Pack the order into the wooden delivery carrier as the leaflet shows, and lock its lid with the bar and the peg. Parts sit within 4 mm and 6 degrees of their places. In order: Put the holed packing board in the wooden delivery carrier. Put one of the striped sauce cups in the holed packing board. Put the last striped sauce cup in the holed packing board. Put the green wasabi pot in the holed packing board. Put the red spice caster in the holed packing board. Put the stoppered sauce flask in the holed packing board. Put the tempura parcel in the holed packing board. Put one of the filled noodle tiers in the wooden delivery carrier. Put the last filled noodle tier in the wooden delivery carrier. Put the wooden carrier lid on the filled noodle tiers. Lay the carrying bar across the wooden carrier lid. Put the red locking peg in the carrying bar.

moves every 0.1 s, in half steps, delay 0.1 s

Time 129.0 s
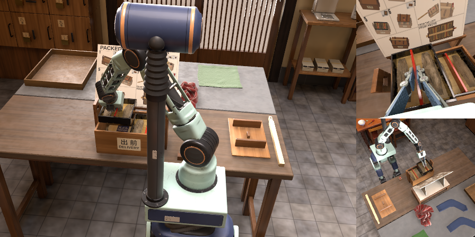C536 R439739590504575566600501494007e477621498

R492528498
R500518500
R500508500
hold
hold
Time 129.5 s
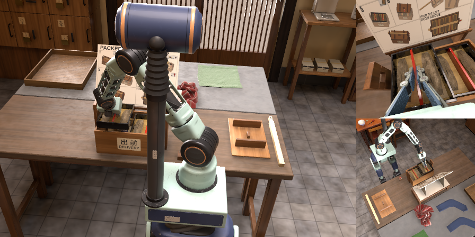C536 R437745590503575566600501494007e472625498

R502498499
R502500499502500499500
hold
hold
hold
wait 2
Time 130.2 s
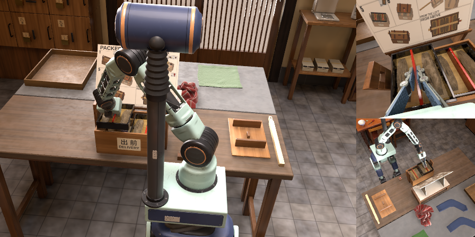C536 R437745590503575566600500494007e471626498

R500502500
R500508500
R500512500
R499510498
R501508497
R502508499
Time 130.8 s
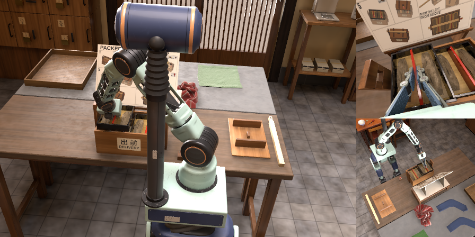C536 R437747589503575566600501494007e469627498

hold
hold
hold
R499512498
R499526498
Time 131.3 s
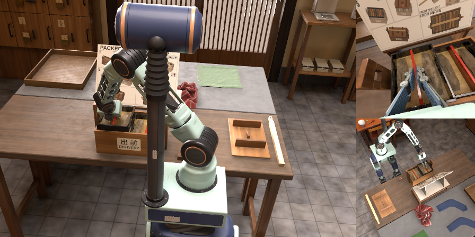C536 R437749589503575566600500494007e469628498

R500530500
R499528498
R500522500
R500518500
R499514498
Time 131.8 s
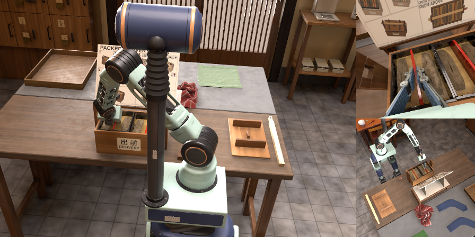C536 R437756589504575566600500494007e463633498

R501510497
hold
R500502500500500500512
hold
hold
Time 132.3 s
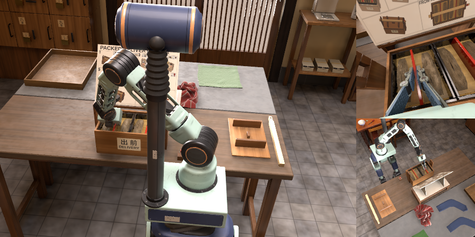C536 R437758589504575566600500494010e462635498

hold
hold
hold
R501480493
R500460484
R503448480500502500500
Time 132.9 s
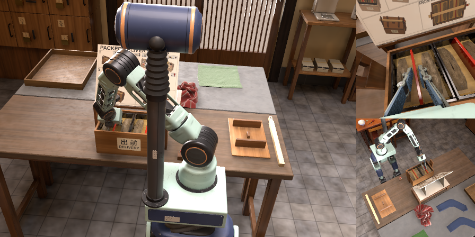C536 R437757589504575566600500494020e462634497

R508450486500504500500
R526458502499508498500
R544464517497514499540
R564466533498520501540
R580468545500524500540
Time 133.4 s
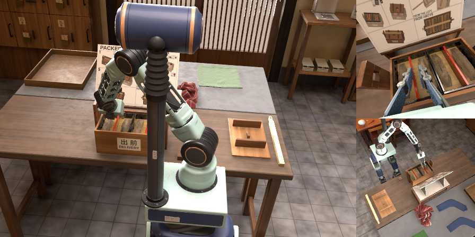C536 R442745588508575566599500488021e472624497

R590474551499526498534
R590478556497526499500
R591482555498526501500
R592482552498528501500
R591482550500528500500
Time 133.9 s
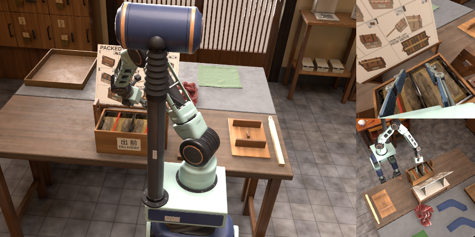C536 R466738602522576561594500465064e481621505

R595484548500528500500
R598488538498528501500
R604492528498528501500
R604496516500528500500
R605500504500530500500
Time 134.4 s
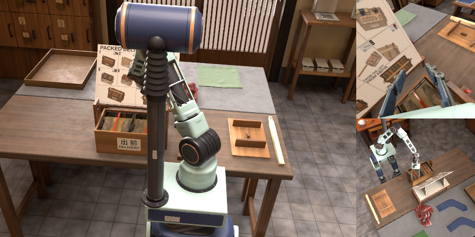C536 R492734613537577552581500442064e488622514

R606504499500530500500
R607508496498530501500
R606512494498530501500e527506529
R606512494500530500500e526508531
R606516494500530500500
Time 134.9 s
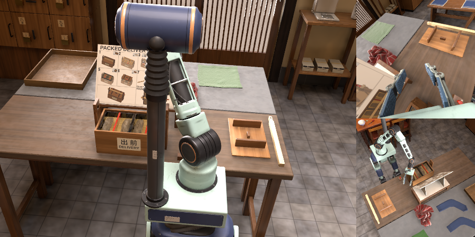C536 R524736613551578537559500420064e495623522

R603518496498530501500
R606524497498530501500
R603526496500530500500
R602528495500530500500
R600528495501530502500
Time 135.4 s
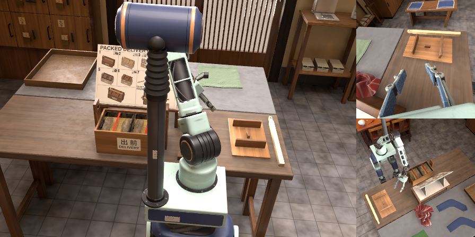C536 R550741612558578522537499407064e500627531

R602532495501530502500
R602534495500528500500
R600536495500528500500
R594538497501526502500
R585542497501522502500
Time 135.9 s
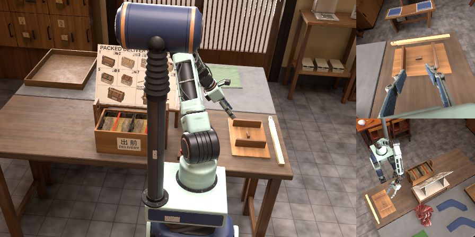C536 R578750611561579505509499400064e511637544

R569542497502516499500
R548542496502510499500
R529542498502504499500e522530520
R516534500e515522515
R509524500500500500500e506516511
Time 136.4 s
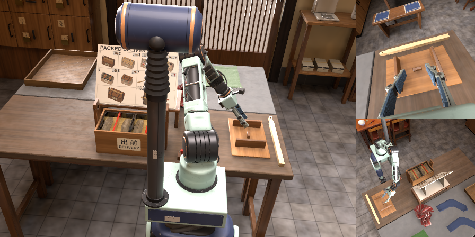C536 R595762610561579497495500400064e521648553

R503510501
R502504499
hold
hold
hold
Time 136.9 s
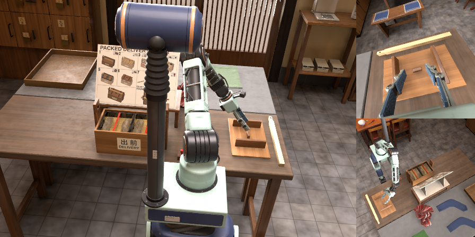C536 R596765610561579497495500400064e521651554

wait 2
R505520502
R512542500
R516550500
R515544499
R512538498
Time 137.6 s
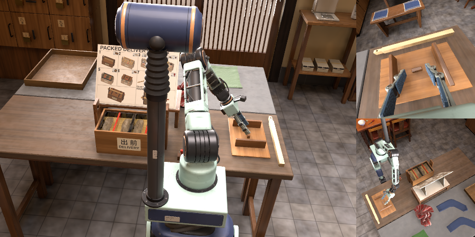C536 R598772610561579496495500400064e523656557

R510530501
R507522501
R504514500
R502506499
hold
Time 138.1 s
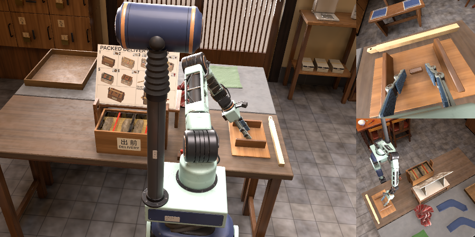C536 R601780610561579496495500400064e524662560

R500500500
hold
R500500500501500502460
R500500500501500502460
R500500500500500500460
R500500500500500500460
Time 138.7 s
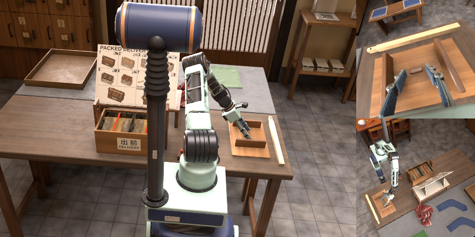C536 R601780610560580497495500400057e524661559

R500500500500500500460
R500500500500500500490
R500500500500500500490
R500500500500500500490
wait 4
R500478500
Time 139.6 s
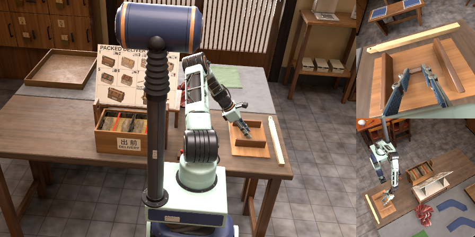C536 R601780610560580497495500400039e524661559

R496454497500498500500
R481438494500494500500
R463432491500490500500
R445426487499484498500
R433424482499480498500
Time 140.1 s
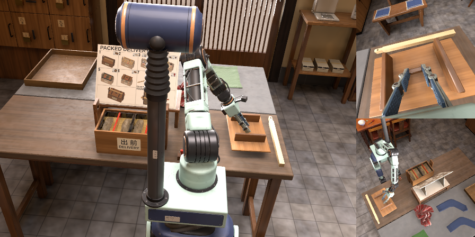C536 R597768609560580500500501400039e521651554

R422426479500478500500
R420432478500480500500e462428434
R416434480497478499500
R417434477497476499500
R417434477500476500500
